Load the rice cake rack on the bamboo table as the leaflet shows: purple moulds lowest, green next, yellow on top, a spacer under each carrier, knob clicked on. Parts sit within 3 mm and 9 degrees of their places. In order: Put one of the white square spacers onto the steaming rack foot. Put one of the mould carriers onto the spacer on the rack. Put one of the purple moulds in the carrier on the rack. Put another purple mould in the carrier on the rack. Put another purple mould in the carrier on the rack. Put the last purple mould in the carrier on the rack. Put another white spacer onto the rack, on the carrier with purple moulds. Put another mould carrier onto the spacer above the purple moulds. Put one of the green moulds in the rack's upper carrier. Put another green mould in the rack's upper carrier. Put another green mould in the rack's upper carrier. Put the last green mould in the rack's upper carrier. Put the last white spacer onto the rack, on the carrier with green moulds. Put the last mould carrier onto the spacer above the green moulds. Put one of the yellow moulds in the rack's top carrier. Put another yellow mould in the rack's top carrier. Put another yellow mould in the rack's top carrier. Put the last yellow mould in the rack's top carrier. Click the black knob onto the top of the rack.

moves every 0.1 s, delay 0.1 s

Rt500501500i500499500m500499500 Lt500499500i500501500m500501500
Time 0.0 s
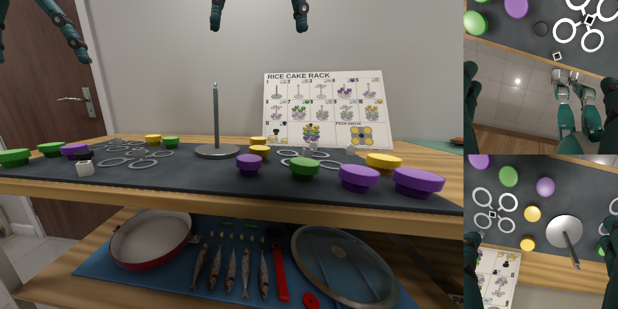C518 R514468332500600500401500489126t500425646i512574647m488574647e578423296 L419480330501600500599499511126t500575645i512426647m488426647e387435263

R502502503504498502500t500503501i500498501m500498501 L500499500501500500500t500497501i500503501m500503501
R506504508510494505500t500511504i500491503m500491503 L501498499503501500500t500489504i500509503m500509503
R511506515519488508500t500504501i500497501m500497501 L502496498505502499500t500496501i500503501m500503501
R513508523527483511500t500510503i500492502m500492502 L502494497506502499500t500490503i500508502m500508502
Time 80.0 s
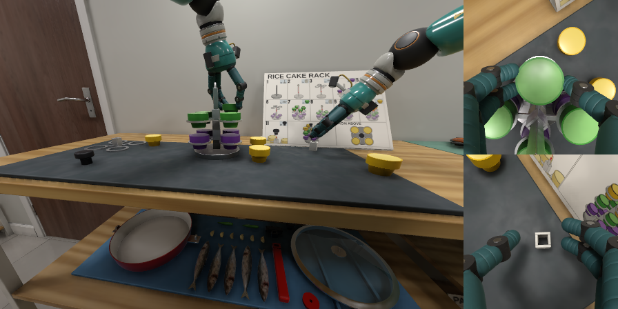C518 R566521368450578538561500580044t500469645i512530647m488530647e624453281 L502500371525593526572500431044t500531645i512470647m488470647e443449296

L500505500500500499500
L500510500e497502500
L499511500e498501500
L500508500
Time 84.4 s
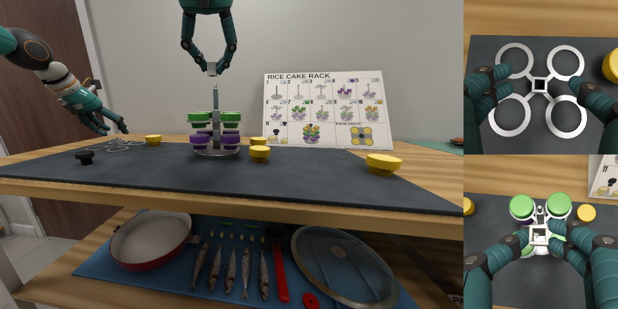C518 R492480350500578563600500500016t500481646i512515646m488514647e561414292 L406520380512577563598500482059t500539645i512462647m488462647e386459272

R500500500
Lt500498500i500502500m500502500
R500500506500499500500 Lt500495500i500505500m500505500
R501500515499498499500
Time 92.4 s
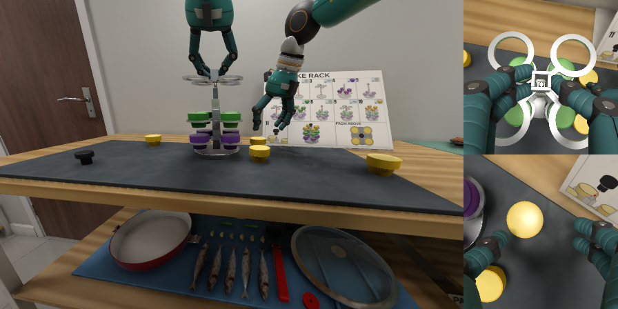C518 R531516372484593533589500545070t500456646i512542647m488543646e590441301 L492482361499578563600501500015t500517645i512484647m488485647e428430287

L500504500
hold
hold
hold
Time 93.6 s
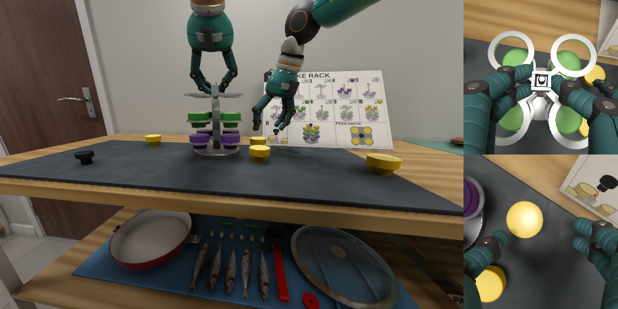C518 R531516372484593533589500545070t500456646i512542647m488543646e590441301 L492491361499578563600501500015t500517645i512484647m488485647e428433289

L500503500
hold
L500501500500500501500
hold
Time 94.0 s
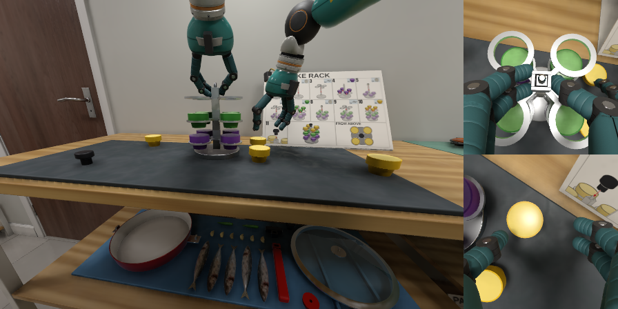C518 R531516372484593533589500545070t500456646i512542647m488543646e590441302 L492492361499578563600501500015t500517645i512484647m488485647e428434289

R499500500 L500501500500500500500t500493498i500506498m500506498
R492501500 Lt500498499i500502499m500502499
R485503500 Lt500501500i500499500m500499500
R483505503 Lt500502500i500498500m500498500
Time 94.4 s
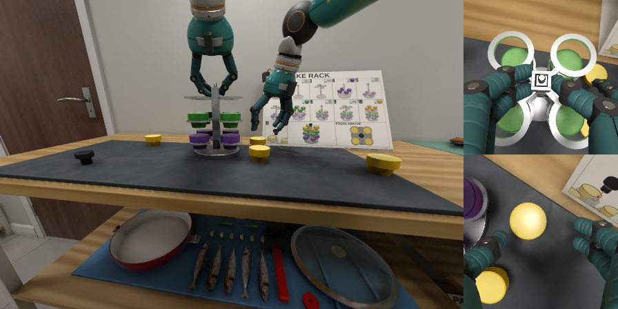C518 R528516372484593533589500545070t500456646i512542647m488543646e589441302 L492492361499577563600502500016t500518646i512484647m488484647e428434289

R486505506 Lt500503500i500497500m500497500
R492504505 L499497500t500504500i500496500m500495500
L498491500t500511500i500488500m500486500
R500500500500500500500 L494483501t500519500i500481500m500478500e496490494
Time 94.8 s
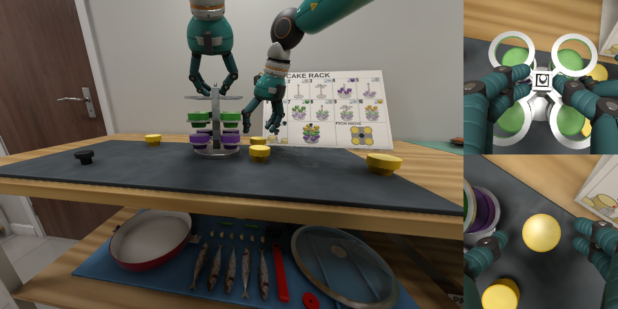C518 R523518373484593532589500545070t500456646i512542647m488543646e584442304 L492491361499578563600502500024t500522646i512480647m488480647e428434289

L487478505t500520500i500479500m500478500
L475481514498500500500m500486500
L464487522495501500500
L457499523493502500500
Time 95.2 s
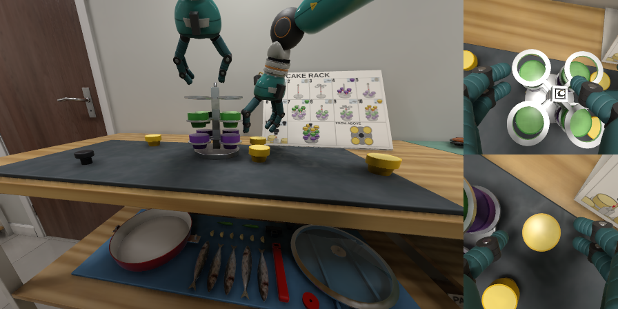C518 R523518373484593532589500545070t500456646i512542647m488543646e584442304 L484483365499579561600502499066t500542646i512459647m488458647e424431287

L455510521493502500500
L455519517493501500500t500501500
L456525514493501500500
L457528513494501500500
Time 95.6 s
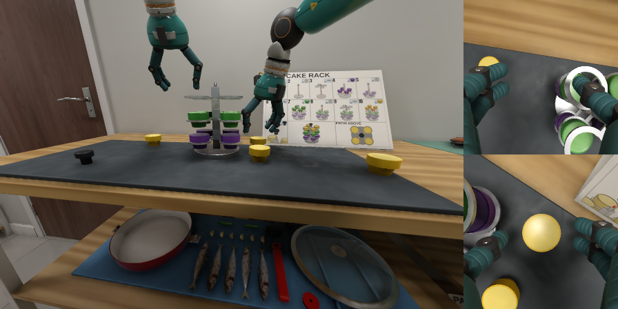C518 R523518373484593532589500545070t500456646i512542647m488543646e584442304 L464488373501585553600501497069t500544646i512458647m488457647e416437286

L459530512494501500500
L460532512493501500500
L462534512493501500500
L467535512494501500500
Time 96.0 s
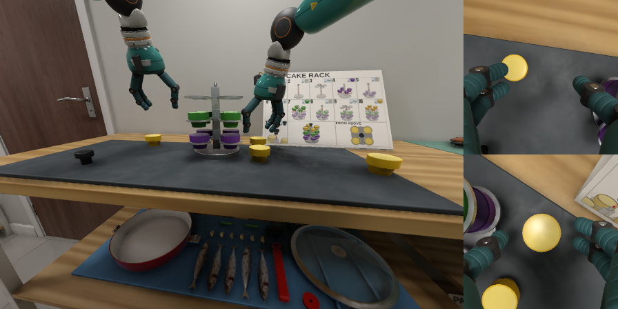C518 R523518373484593532589500545070t500456646i512542647m488543646e584442304 L446502379502590544600501495069t500544646i512458647m488457647e410446287

L472536512494501500500
L482529510496501500500
L492520506498501500500
L498509503
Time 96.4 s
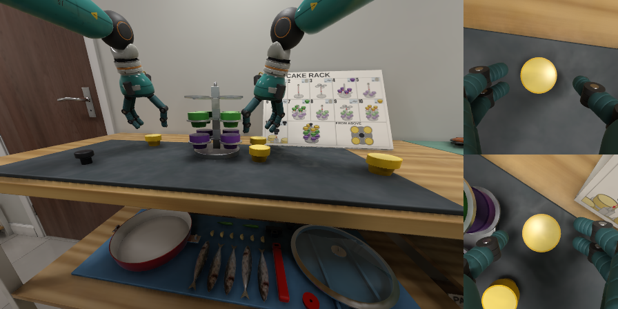C518 R523518373484593532589500545070t500456646i512542647m488543646e584442304 L436516383503593537600500493069t500544646i512458647m488457647e411456290

hold
L500500500
R500500500
R500501500t500504500i500496500m500496500 L500500500
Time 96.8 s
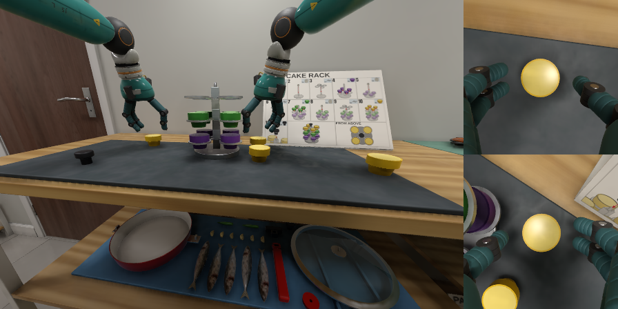C518 R523518373484593532589500545070t500456646i512542647m488543646e584442304 L436517383503593536600500493069t500544646i512458647m488457647e412457291

R500505500i500495500m500495500
R500511499t500504500i500495500m500495500
R500515499t500505500i500495500m500495500e497503502
R500516500t500505500i500495500m500495500
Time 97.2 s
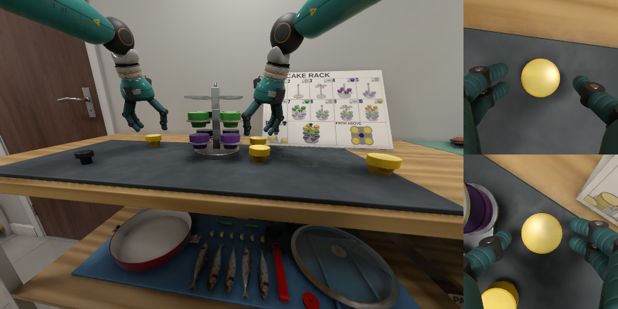C518 R523521373484593532589500545062t500460646i512538647m488538646e584443305 L436517383503593537600500493069t500544646i512458647m488457647e412457291

R500512500t500505500i500495500m500495500
R500509500t500505500i500495500m500495500
R500504500t500505500i500495500m500495500
R500501500t500506500i500495500m500495500
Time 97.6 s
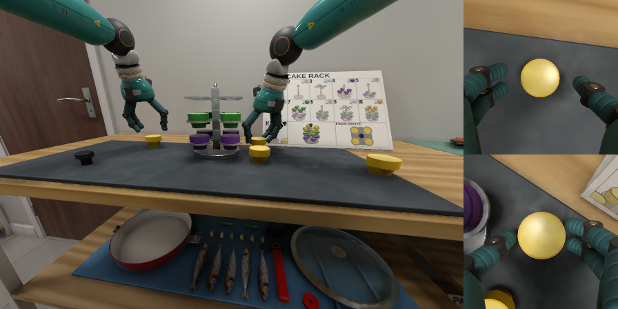C518 R523526373484593532589500545050t500466646i512532647m488533647e583445305 L436518383503593537600500493069t500544646i512458647m488457647e412458291

Rt500506500i500495500m500495500
Rt500502499i500499500m500499500
Rt500505498i500497499m500497499
Rt500508498i500494499m500495499
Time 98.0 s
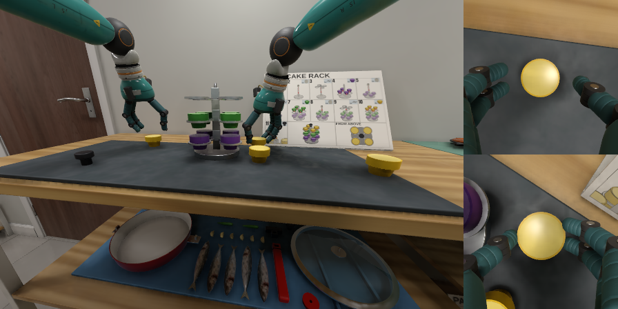C518 R523526373484593532589500545046t500468646i512531647m488531647e583446305 L436518383503593537600500493069t500544646i512458647m488457647e412458291

Rt500510497i500492498m500493498
R500499500t500509498m500493499
R500491499t500509498
R500480499500502500500
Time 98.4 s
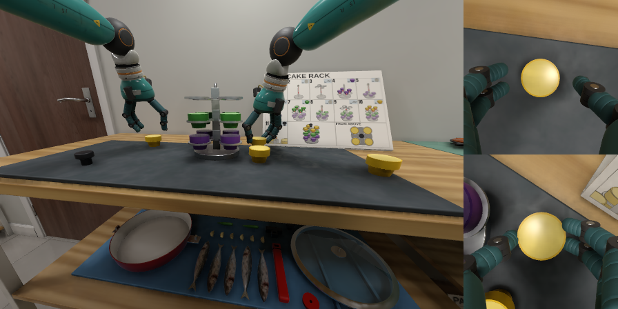C518 R523526373484593532589500545044t500469645i512530647m488530646e583446305 L436518383503593537600500493069t500544646i512458647m488457647e412458291

R499465496500507500500
R498454491499512500500
R497448486499514500500
R495450483500514500500e496468486
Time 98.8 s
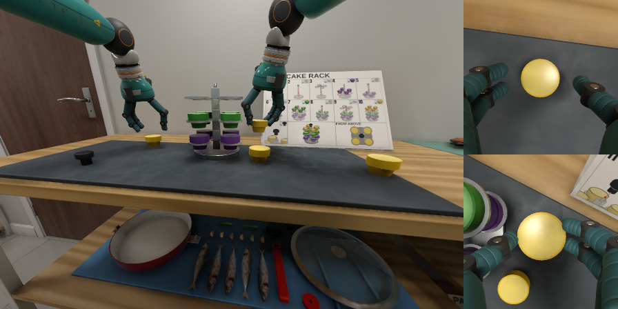C518 R523509370488593534594500534044t500469645i512530647m488530647e584438303 L436518383503593537600500493069t500544646i512458647m488457647e412458291

R488452483500514499500e488469487
R481456485500514499500e480474491
R471464491500513500500e470481497
R465476499500512500500e461490502
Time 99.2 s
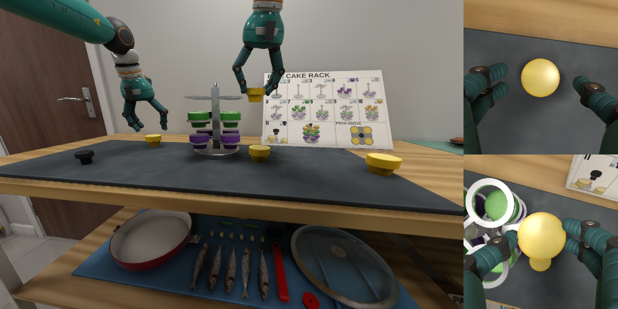C518 R517489364495593536599500513044t500469645i512530647m488530647e579425298 L436517383503593537600500493069t500544646i512458647m488457647e412458291

R464490509499511500500e455500506
R469499517500510500500e456509509
R480505519500508500500
R491508516500505500500
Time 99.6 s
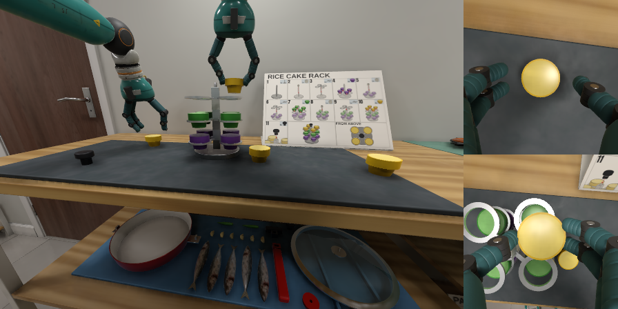C518 R503485368501593535600500497044t500469645i512530647m488530647e562425299 L436518383503593537600500493069t500544646i512458647m488457647e412458291

R498505509
R500501503501500500500
hold
hold
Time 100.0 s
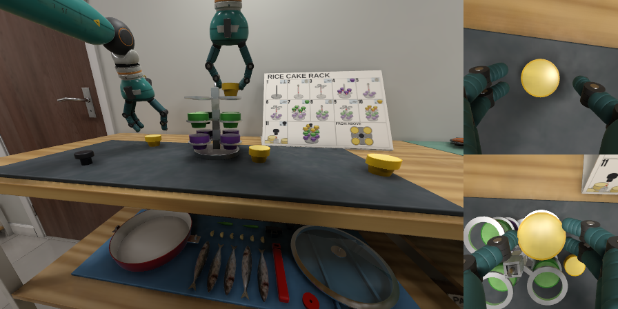C518 R502487372502593535600500494044t500469645i512530647m488530647e556428301 L436517383503593537600500493069t500544646i512458647m488457647e412458291

R500505500
R500510501
R500511501
R500509500
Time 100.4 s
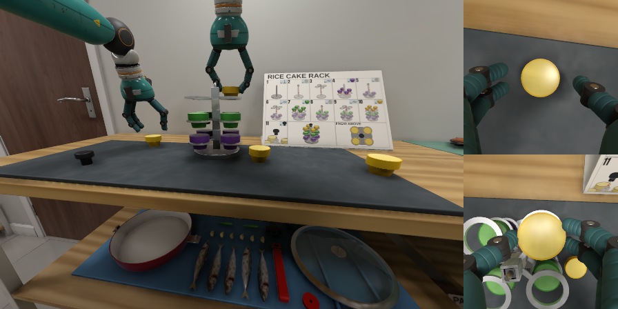C518 R502490372502593536600500494044t500469645i512530647m488530647e556429302 L436518383503593537600500493069t500544646i512458647m488457647e412458291

R500506499
R500503500
R500501500
hold
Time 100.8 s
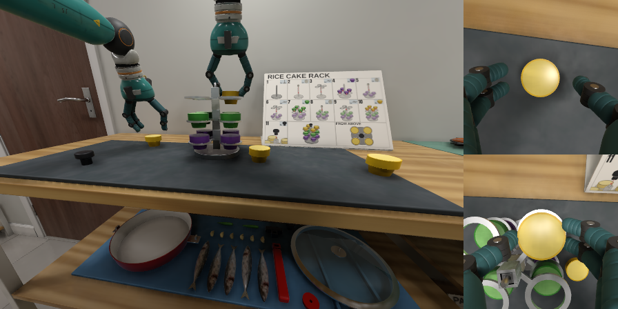C518 R502492372502593536600500494044t500469645i512530647m488530647e557430302 L436518383503593537600500493069t500544646i512458647m488457647e412458291

hold
hold
R500500500t500504499i500496499m500496499 L500505500t500495500i500505500m500505500
Rt500500501i500499500m500499500 L500511500
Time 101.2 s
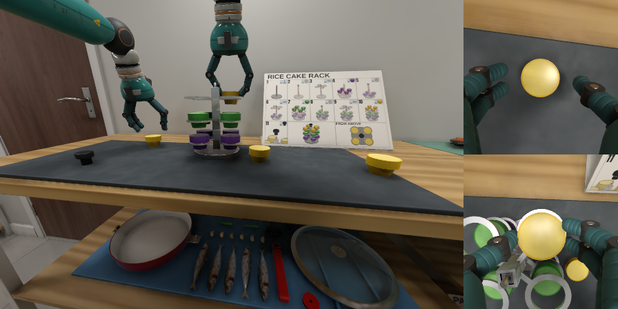C518 R502492372502593536600500494044t500469645i512530647m488530647e557430302 L436518383503593537600500493069t500544646i512458647m488457647e412458291

Rt500499500i500502500m500502500 L500516500t500495500i500505500
R500499500t500498500i500503500m500503500 L500516500t500495500i500505500m500505500
R500496500t500497499i500504500m500504500 L500512500t500495500i500505500m500505500
R502491499t500492500i500508500m500508500 L500508500t500495500i500505500m500505500
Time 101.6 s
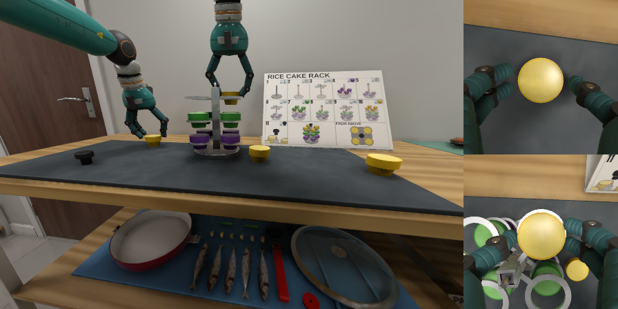C518 R502492372502593536600500494049t500467646i512532647m488532647e557430302 L436524383503593536600500493056t500537646i512464647m488463647e412460291

R508486495500499500500t500490500i500510500m500510500 Lt500495500i500505500m500505500
R515482490500497500500 Lt500495500i500505500m500506500
R527485483500494500500 L500500499t500495500i500505500m500506500
R538492477500491500500 Lt500499500i500501500m500502500
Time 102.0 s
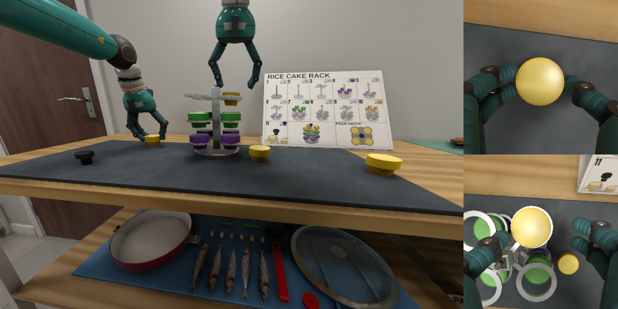C518 R506486369501593536600500497068t500457646i512541647m488542647e561426300 L436525383503593537600500493046t500532646i512469647m488469647e412461291

R545499474500489500500e557488482 Lt500496499i500503499m500502499
R546504473499489500500 Lt500492498i500505499m500505499
R545508473499489500500 Lt500490497i500507498m500507498
R544510474499489500500 L500498500
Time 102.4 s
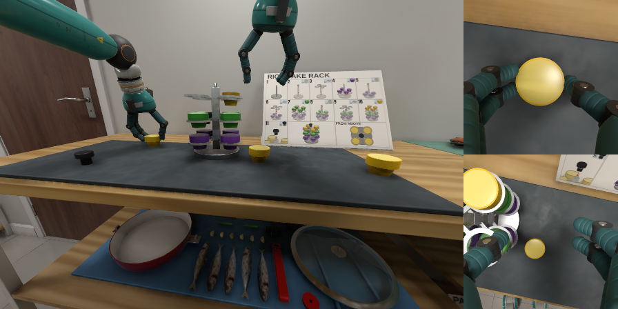C518 R525486357495593536599500513069t500456645i512542647m488543647e585421293 L436525383503593537600500493045t500531646i512469647m488469647e412461291

R544514475499489500500 L501492500t500491498i500508498m500508498
R544517475499490500500 L504483498
R543519475500490500500e544514472 L511472493e499478497
R542520476500489500500 L517463488e499473496
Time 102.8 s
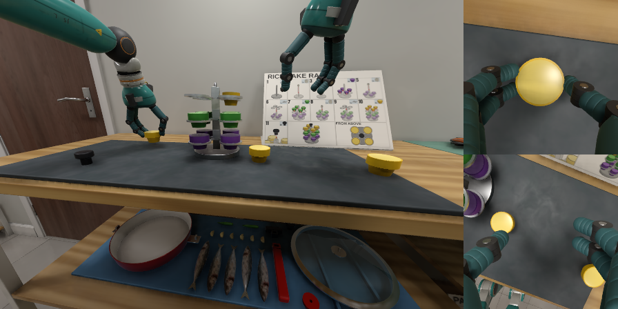C518 R545492346489593535596500529069t500456645i512542647m488543647e608426283 L437521382503593537600500493044t500531645i512470646m488470646e412459291

R541521476499489500500 L523460484
R541524476499489499500 L526462482
R540525477500489499500 L528464482499500500500
R539527478499490500500 L529465481
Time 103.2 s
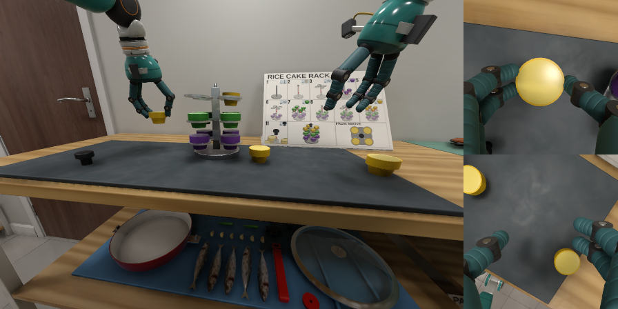C518 R562502336484593533589499545069t500456645i512542647m488543647e625435269 L448504375503593537600500493044t500531645i512470646m488470646e411448288

R536529480499490500500 L530466479
R531530482500490500500 L530466479
R521525488500493500500 L531469478
R511519494500496500500 L534472477
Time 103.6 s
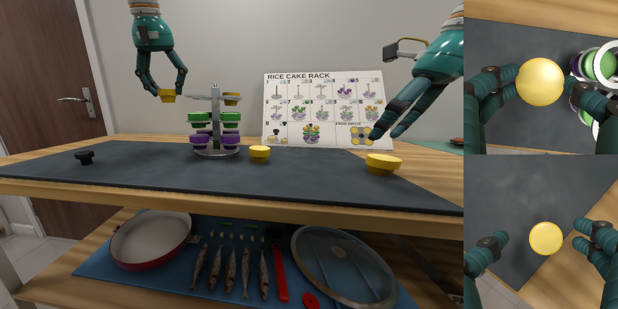C518 R577514327479593530582500558069t500456645i512542647m488543647e635445255 L461489366503593536600500493044t500531645i512470646m488470646e413439286

R504510498 L535478477
L536486476
L532499477e512490500
L527509481e509494500
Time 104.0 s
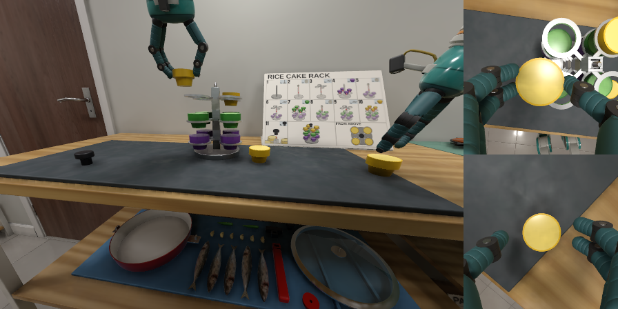C518 R579518326479593529580500560069t500456645i512542647m488543647e637447252 L476481356503593536600500493044t500531645i512470646m488470646e418432285

L517514488
L508513495
L502508499
hold
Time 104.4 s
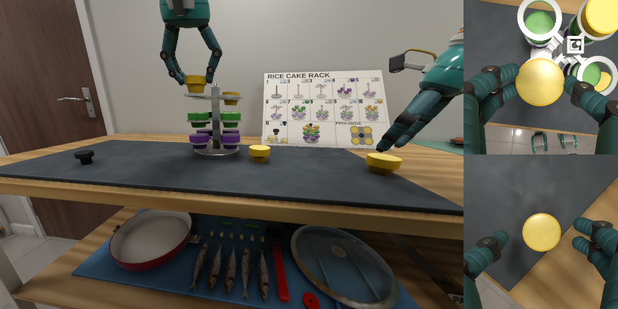C518 R579518326479593529580500560069t500456645i512542647m488543647e637447252 L482486351503593536600500493044t500531645i512470646m488470646e421431286

hold
L500500500
L500501500
L500504500
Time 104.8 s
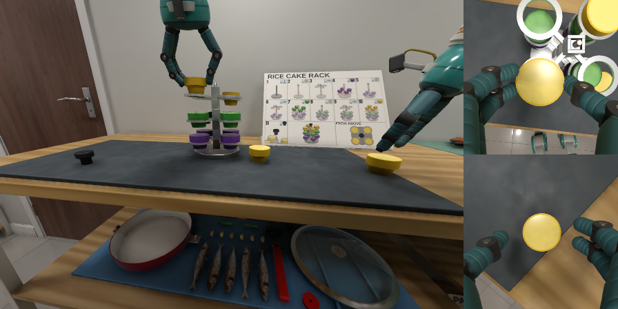C518 R579518326479593529580500560069t500456645i512542647m488543647e637447253 L482486351503593536600500493044t500531645i512470646m488470646e421431286

L501508500
L501509500
L500508500
L500506500
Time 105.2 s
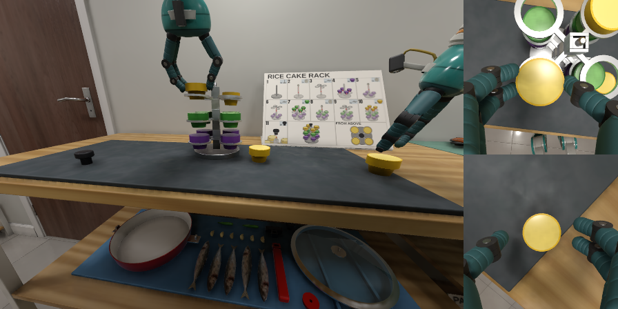C518 R579518326479593529580500560069t500456645i512542647m488543647e637447253 L483490351503593536600500493044t500531645i512470646m488470646e421433286

hold
L500501500
hold
hold
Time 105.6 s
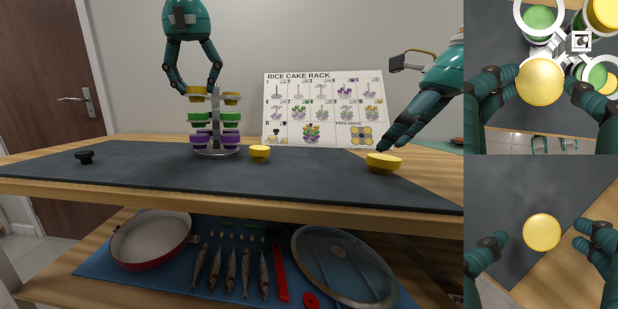C518 R579518326479593529580500560069t500456645i512542647m488543647e637447253 L482491352503593536600500493044t500531645i512470646m488470646e420433287

hold
R500506500t500505500i500495500m500495500 L500500500t500495499i500504499m500504499
R500512500 Lt500499500i500501500m500501500
R500515500t500505500i500495500m500495500 Lt500502500i500498500m500498500
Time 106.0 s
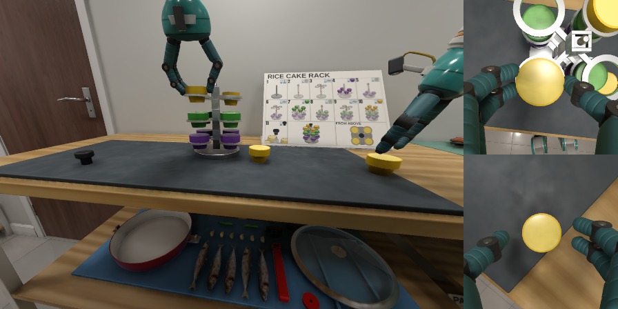C518 R579519326479593529580500560065t500458646i512540647m488541647e637447253 L482491352503593536600500493044t500531645i512470646m488470646e420433287

R500515500t500505500i500495500m500495500 L500499500t500503500i500497500m500497500
R500512500t500505500i500495500m500495500 L500496500t500504500i500496500m500496500
R500508500t500505500i500495500m500495500 L497491499t500506500i500494500m500494500
Rt500505500i500495500m500495500 L489486498
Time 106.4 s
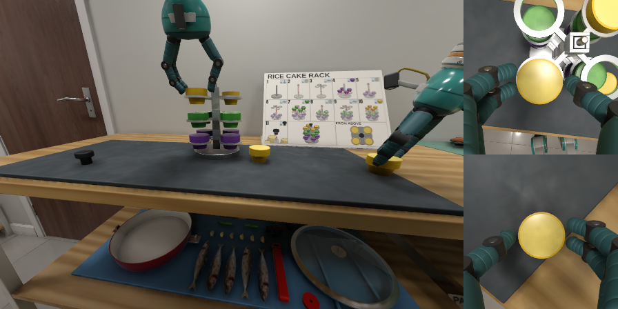C518 R579525327479593529580500560053t500464646i512535647m488535647e636447255 L482490351503593536600500493051t500535645i512466646m488466647e420433286

Rt500505500i500495500m500495500 L479484496t500503500
Rt500505500i500495500m500495500 L464488493
Rt500501500i500499500m500499500 L453496490
Rt500504499i500498499m500498499 L449506490e460502477
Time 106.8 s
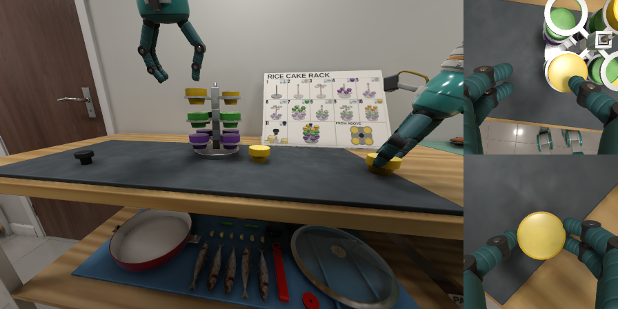C518 R579526326479593529580500560046t500468646i512531647m488531647e636447255 L470484349503593536600500493059t500539645i512463646m488463647e413431282

Rt500507498i500495499m500495499 L450513490
Rt500510498i500493499m500493499 L452520490
R500500500i500493499m500493499 L454526491
R498492501i500492499m500493499 L455527492
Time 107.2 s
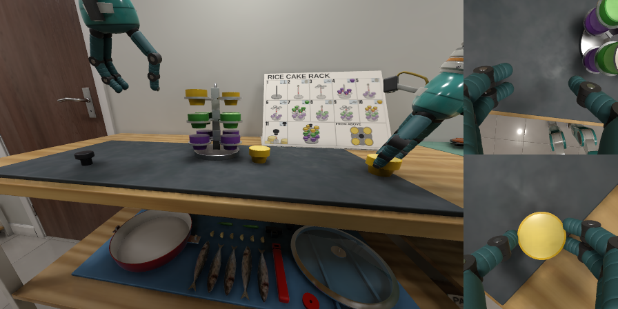C518 R579526326479593529580500560045t500469645i512531647m488531647e636447255 L449491345503593536600500493059t500539645i512463646m488462646e396435272

R494484501t500509498 L456529492
R483475504 L458530491
R472468507 L459532491e479512478
R464467509 L461534492e482510479
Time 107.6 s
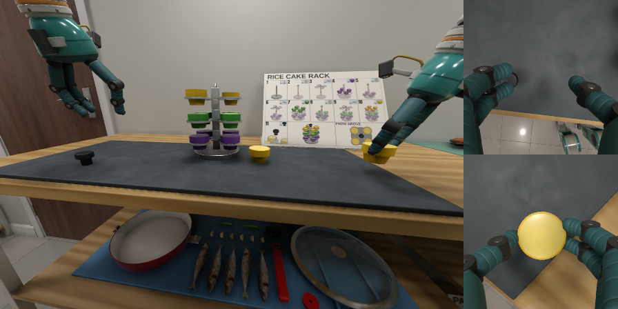C518 R573518328479593529580500559044t500469645i512530647m488530647e635446256 L430504341503593536600500493059t500539645i512463646m488462646e384441263

R461471510 L466534494
R459473511 L479528496
R458475511 L490521498
R458475510e471478528 L497510499
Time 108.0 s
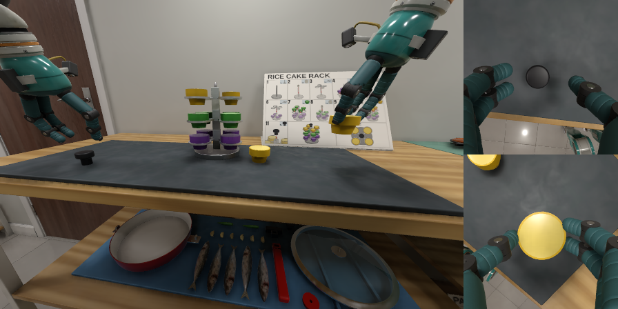C518 R556505332479593529580500559044t500469645i512530647m488530647e628439268 L418517339503593536600500493059t500539645i512463646m488462646e378446256

R457476510
R456476511 L500500500
R457479511
R456480512
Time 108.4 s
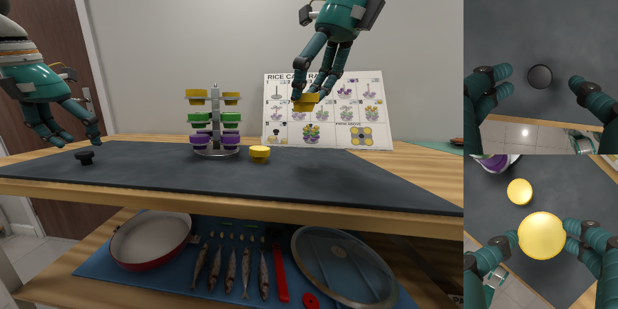C518 R537495337479593529580500559044t500469645i512530647m488530647e614430280 L417519339503593536600500493059t500539645i512463646m488462646e377447256

R454481512e460484521
R454483513e458485519
R454486515e456490519
R458493519e458497519
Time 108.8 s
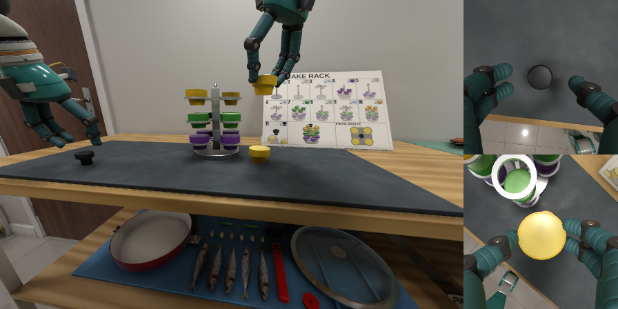C518 R517487342479593529580500560044t500469645i512530647m488530647e597424289 L417519339503593536600500493059t500539645i512463646m488462646e377447256

R462499522e460502518
R474503520
R485505514
R494503507
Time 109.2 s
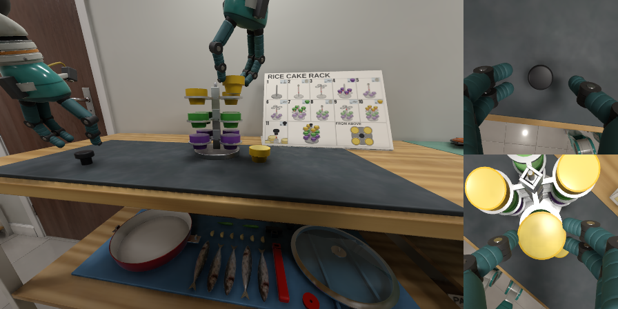C518 R503487351479593529580500560044t500469645i512530647m488530647e581424296 L417519339503593536600500493059t500539645i512463646m488462646e377447256

R499501502
hold
hold
R500505500 Lt500498500i500501500m500501500
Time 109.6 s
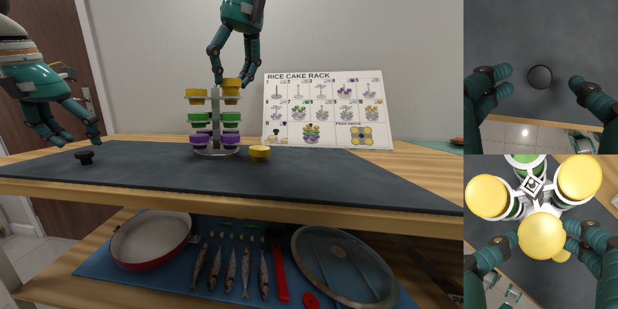C518 R502487352478593529580500560044t500469645i512530647m488530647e579425297 L417519339503593536600500493059t500539645i512463646m488462646e377447256

R500510499 Lt500495500i500504500m500504500
R500511499 Lt500499500i500501500m500501500
R500509500 Lt500495500i500504500m500504500
R500507500 Lt500500499i500501500m500501500
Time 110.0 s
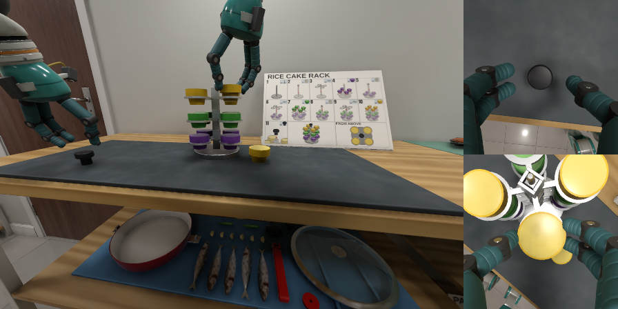C518 R502491351478593529580500560044t500469645i512530647m488530647e579426298 L417519339503593536600500493054t500536646i512464646m488464647e377447256

R500504500 Lt500501500
Lt500502500
hold
hold
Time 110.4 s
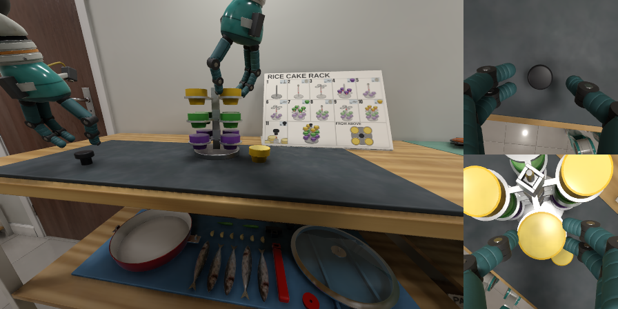C518 R502492352479593529580500560044t500469645i512530647m488530647e579427298 L417519339503593536600500493053t500536645i512466646m488466647e377447256

Rt500504499i500496499m500496499
Rt500501500i500499500m500499500
Rt500499500i500502500m500502500
Rt500498500i500503500m500503500
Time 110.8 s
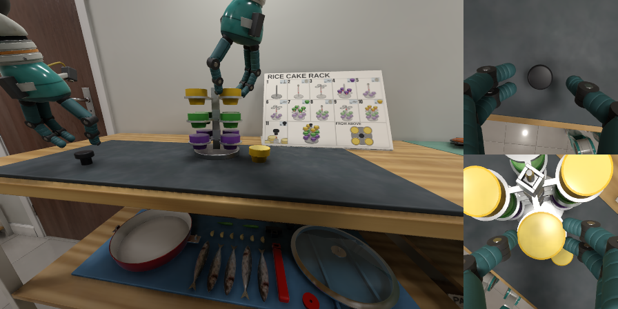C518 R502492352479593529580500560046t500468646i512531647m488531647e579427298 L417519339503593536600500493053t500536645i512466646m488466647e377447256

R500496500t500496500i500504500m500504500
R501492499t500492500i500507500m500508500
R504487497t500490500i500510500m500510500
R509485495t500492500
